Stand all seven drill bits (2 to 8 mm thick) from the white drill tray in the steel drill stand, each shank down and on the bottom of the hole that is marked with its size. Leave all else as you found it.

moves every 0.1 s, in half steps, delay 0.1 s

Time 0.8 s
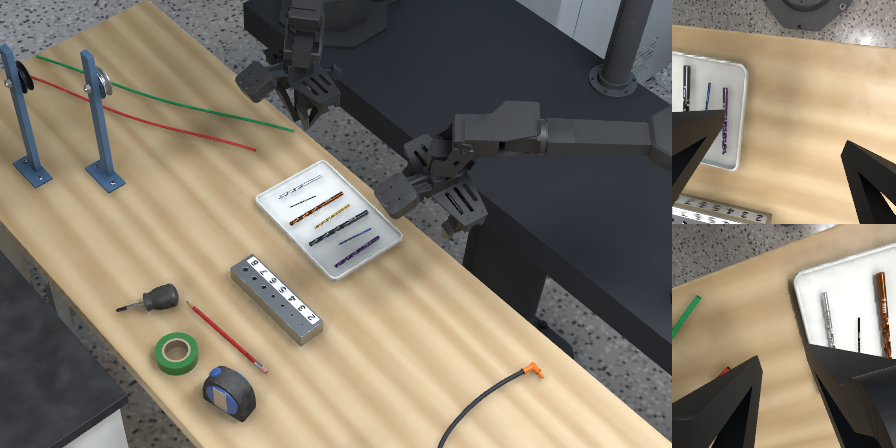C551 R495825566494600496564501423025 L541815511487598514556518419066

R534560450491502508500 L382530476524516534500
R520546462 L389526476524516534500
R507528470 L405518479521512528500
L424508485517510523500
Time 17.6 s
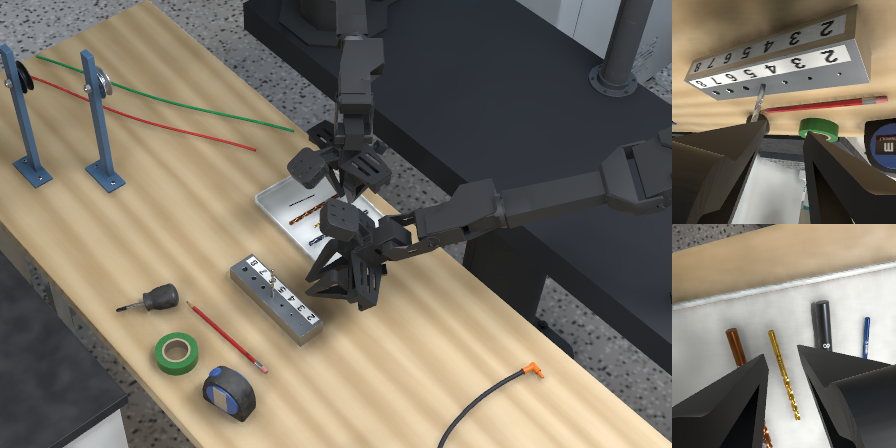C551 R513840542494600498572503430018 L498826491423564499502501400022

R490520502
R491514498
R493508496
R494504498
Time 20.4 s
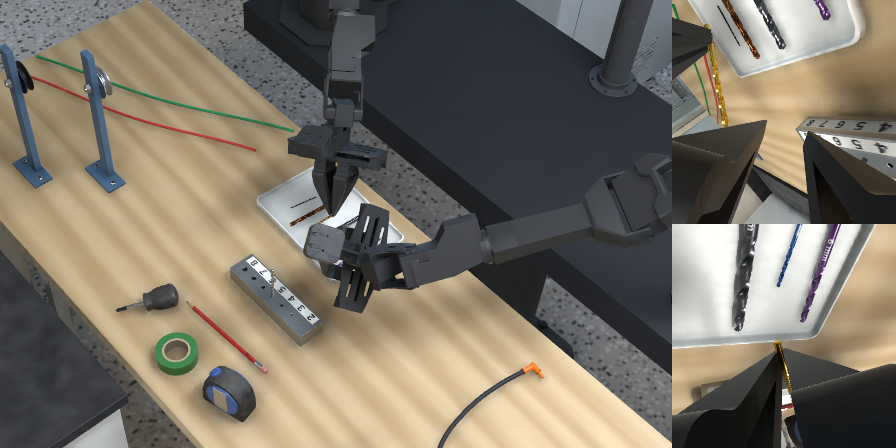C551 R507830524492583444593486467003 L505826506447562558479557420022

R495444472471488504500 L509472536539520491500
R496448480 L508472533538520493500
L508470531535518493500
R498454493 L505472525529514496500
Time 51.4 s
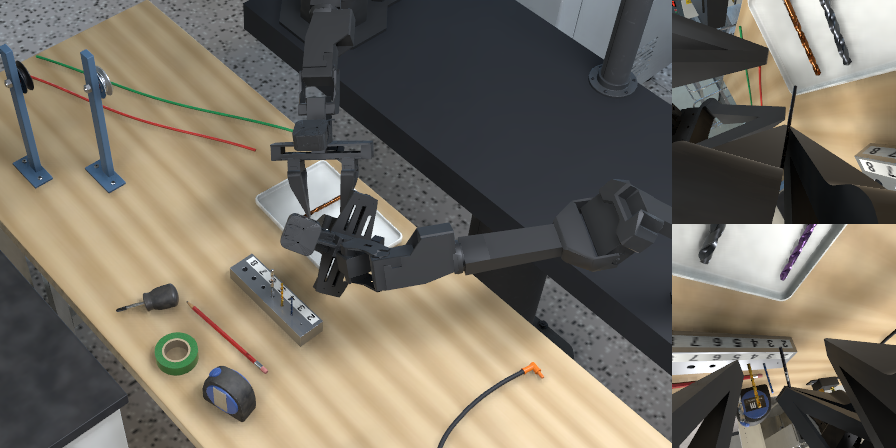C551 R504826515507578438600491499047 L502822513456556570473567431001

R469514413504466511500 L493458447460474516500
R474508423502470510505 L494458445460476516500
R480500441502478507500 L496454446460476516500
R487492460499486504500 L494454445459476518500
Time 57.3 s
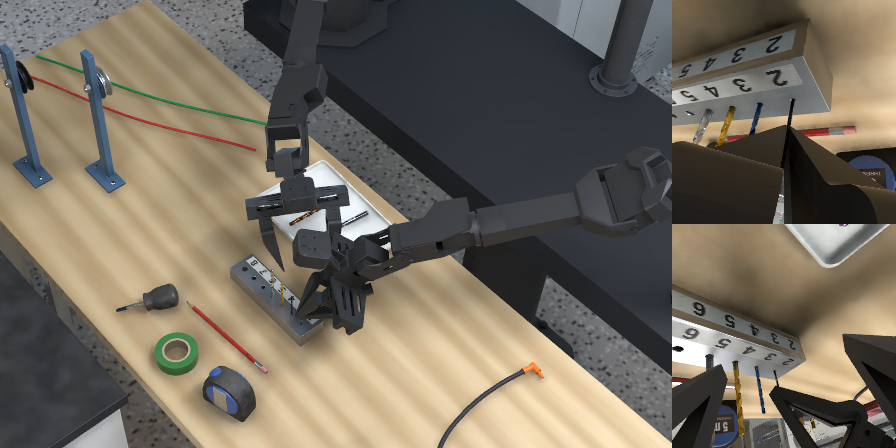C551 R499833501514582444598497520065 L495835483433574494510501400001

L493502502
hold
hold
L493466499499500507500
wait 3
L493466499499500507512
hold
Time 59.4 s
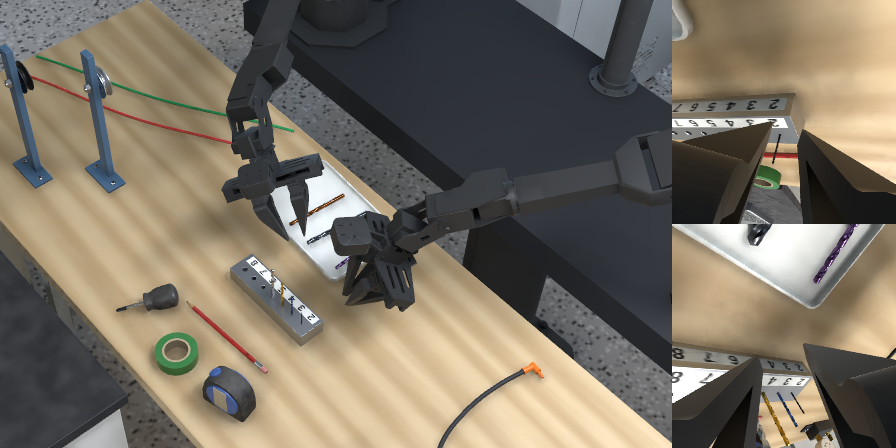C551 R494830515537582456593464510024 L514830492448585490529506405020

R503448505494500495500 L526484599509468477500
L526488596512466476500
R501448498 L526488596514466475504
L526486599515466476500
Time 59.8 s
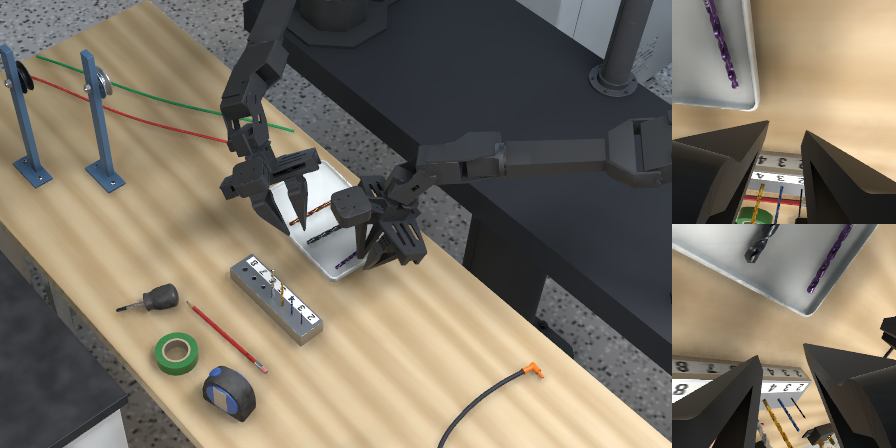C551 R495830516539582457592462510024 L520831508464592487548506413024

L526488599515466476500
L525494594514468478500
L517502582511472481500
L505514559508482488500
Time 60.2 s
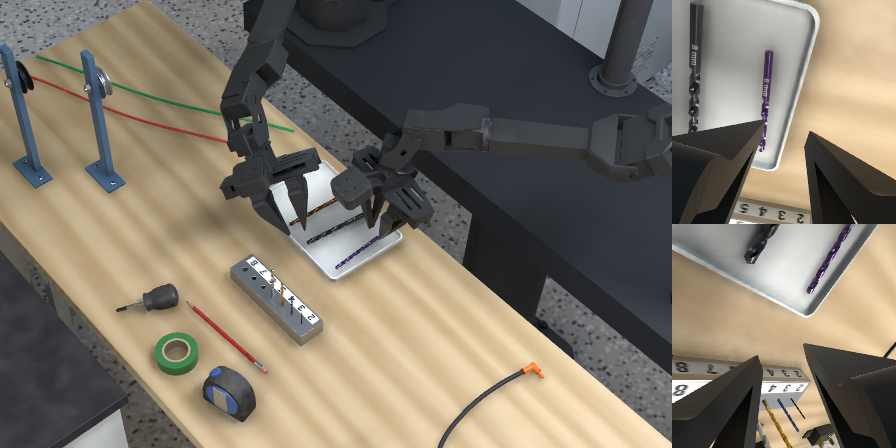C551 R495830516539582457592462510024 L525833523481597488565504424024

L494516535505490497503
L490508515
L488496505
hold
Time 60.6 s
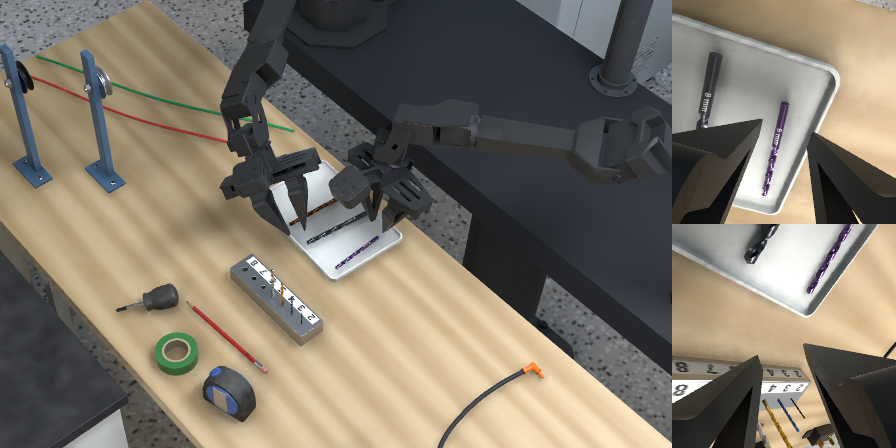C551 R495830516539582457592462510024 L525837527485598489568502427027

hold
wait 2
L487494497499496504500
L482508493497494503494
L481516492497492503500
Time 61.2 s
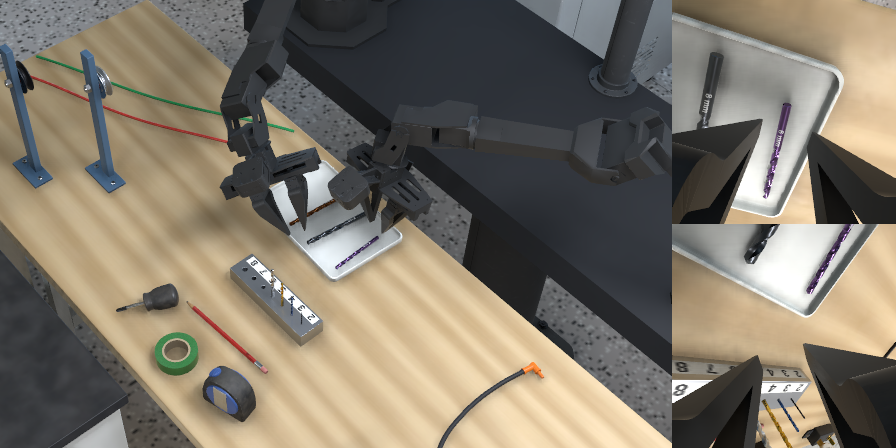C551 R495830516539582457592462510024 L525838527485598489569502428026

L482516490
L487510491499496504500
L491504492499498504495
L494502495
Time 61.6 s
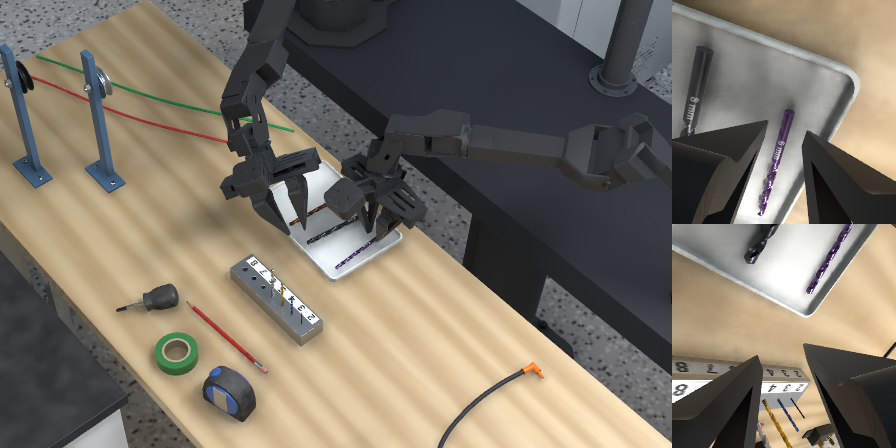C551 R495830516539582457592462510024 L523843526486598487571501429016

L495502496
hold
hold
hold
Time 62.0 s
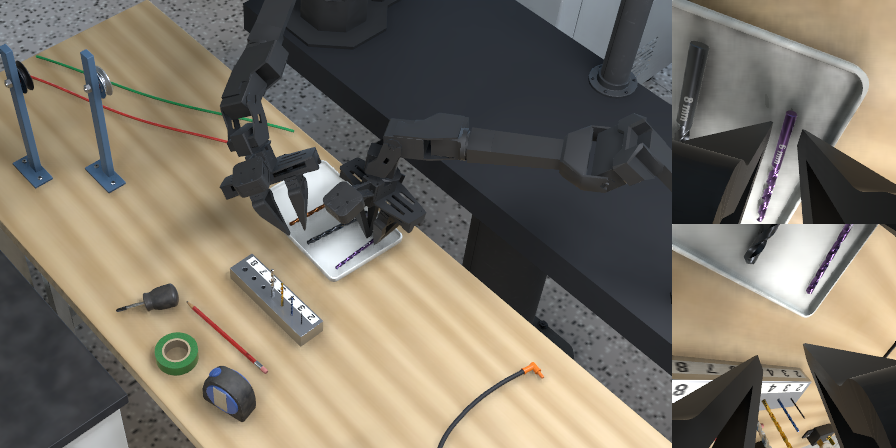C551 R495830516539582457592462510024 L523844526486598487571501429016

L497492497
hold
hold
L494488498500500503484
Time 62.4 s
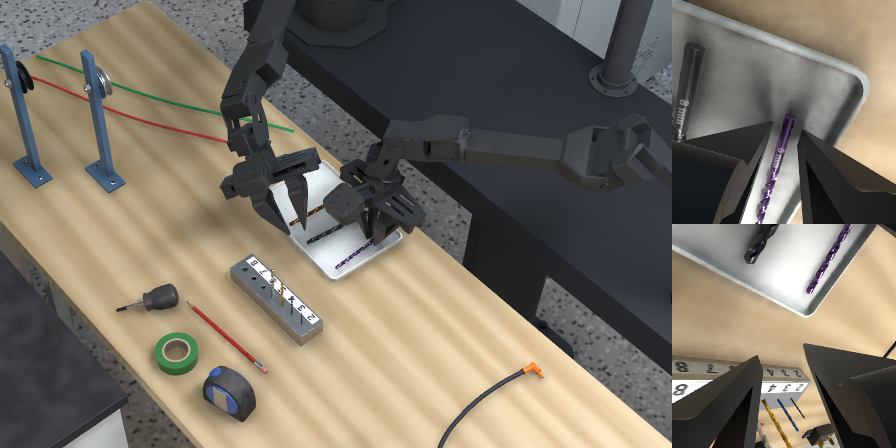C551 R495830516539582457592462510024 L523845526486598486571500429016

L494488498
hold
hold
R500452497 L494480498
R501464498497502495500 L489446501501500508500
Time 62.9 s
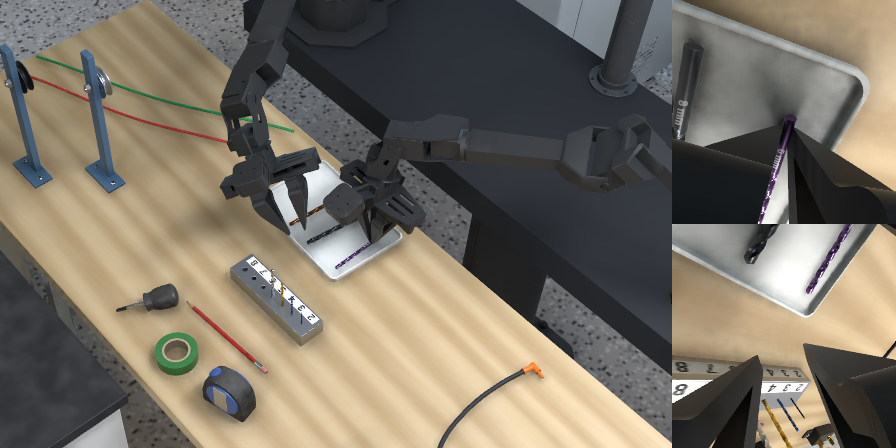C551 R495830516539582457592462510024 L524845526486598486571500429005

R504476501502502486500 L482410503500502516500
R506480505508504475500 L470398501496506526500
R504484508513506466500 L462398499490512536500
R504486511517508462500 L453408497487516544500
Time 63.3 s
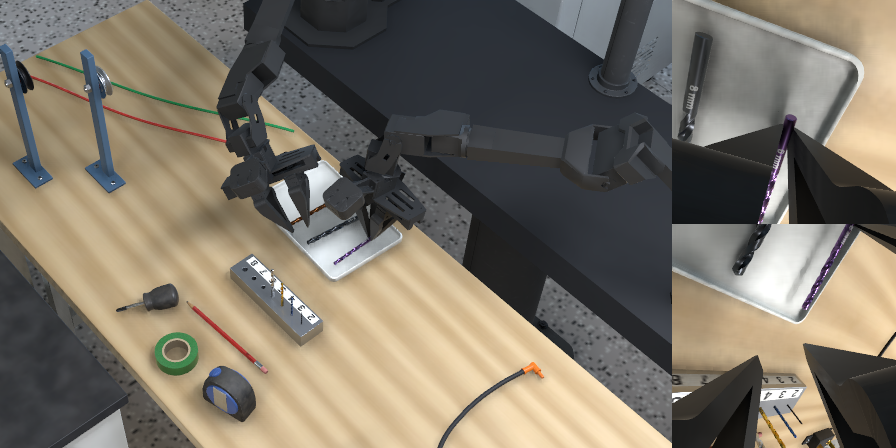C551 R497830518547579461587451506024 L521839525480597484569502428005

R505482512517506462500 L454428495484516544500
R506480508513504466500 L454438495482518545500
R509480505508504475500 L451440495482518545500
R506478500503502484500 L451438495481518547500
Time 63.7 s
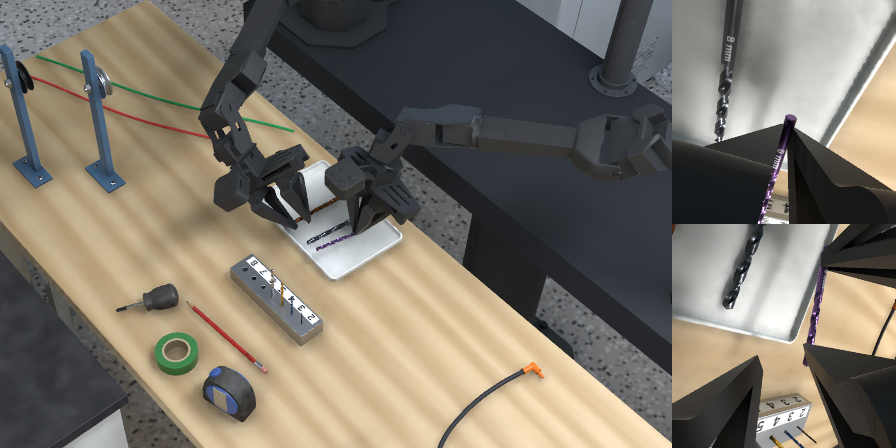C551 R497830520560573468576435497024 L515836524460589477561507421005

R503478497 L450438494482518545500
L453436494482518545500
L454440495482520545500
L457456495483520541500
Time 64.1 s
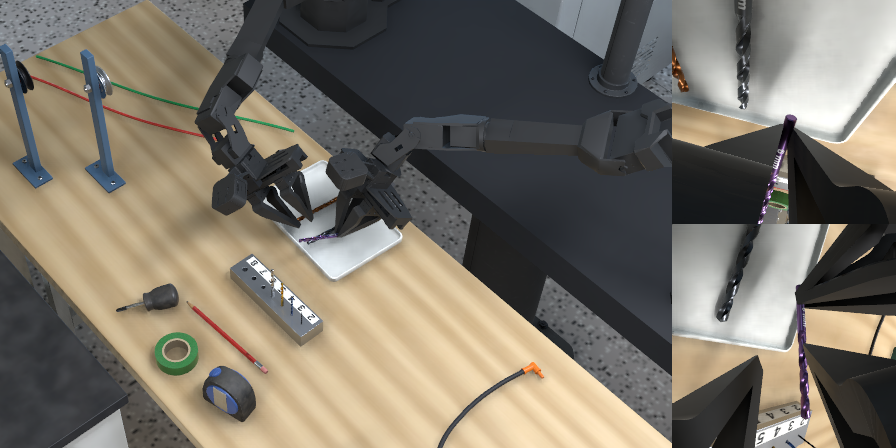C551 R498830521563571469574433495024 L508835522441576473552510415005

L463474497483520535500
L469476497484516528500
L475476495489512522500
L484478497493508515500
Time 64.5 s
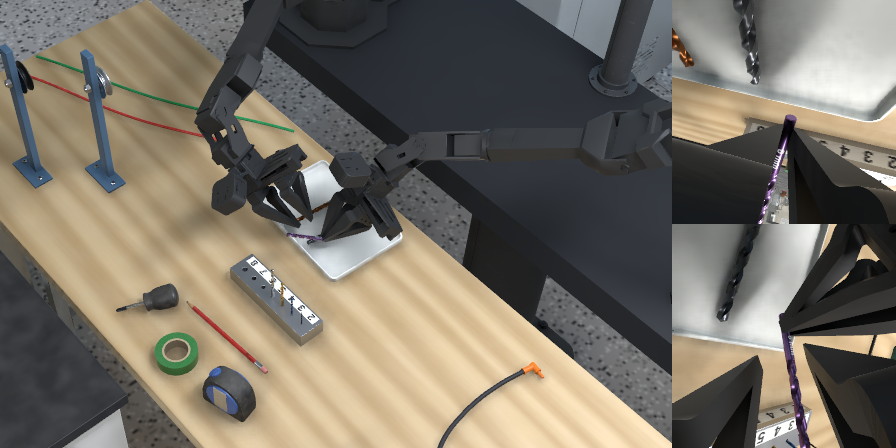C551 R498830521563571469574433495024 L503835521428564473544511411005

hold
hold
L494482498
hold
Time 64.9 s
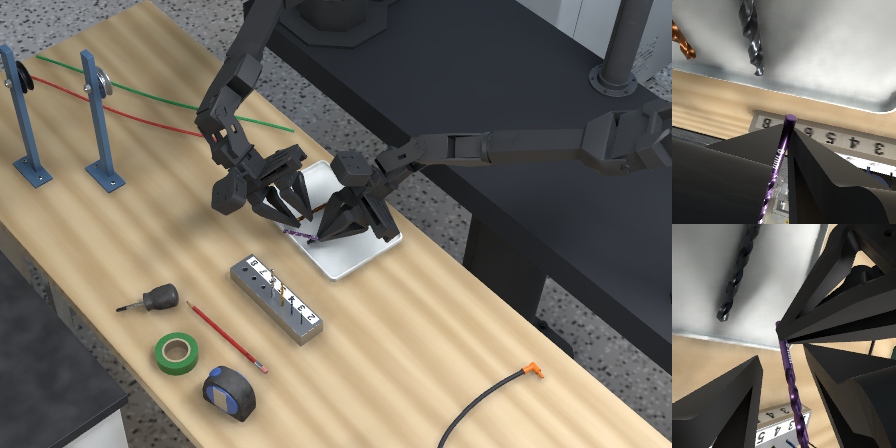C551 R498830521563571469574433495024 L503834521426562473542510410005

R499480492494500500497
R503486484
R506494474495500503500
R511498465
R514498462
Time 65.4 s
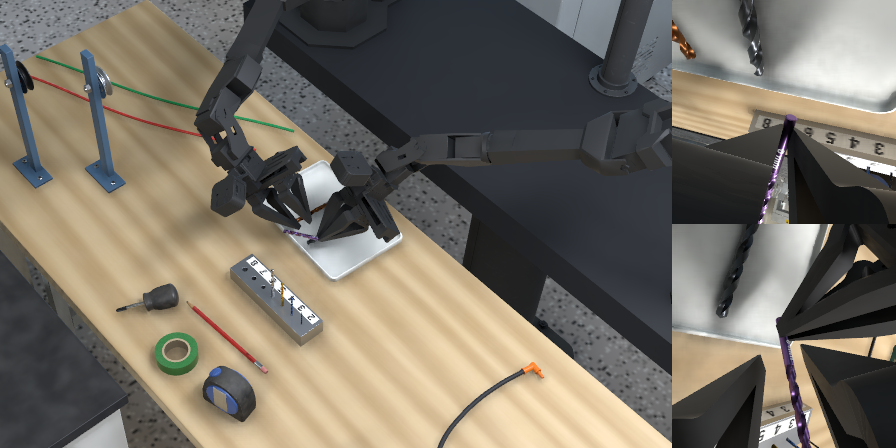C551 R498831520562571468574433495021 L503834521426562473542510410005

hold
R507486482
hold
hold
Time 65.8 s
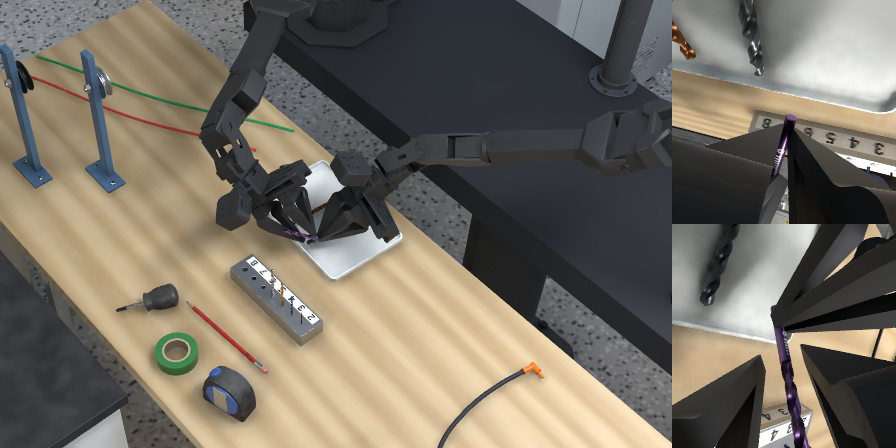C551 R500833515562572468575434495021 L503834521426562473542510410005

R500480494494500500479
hold
hold
hold
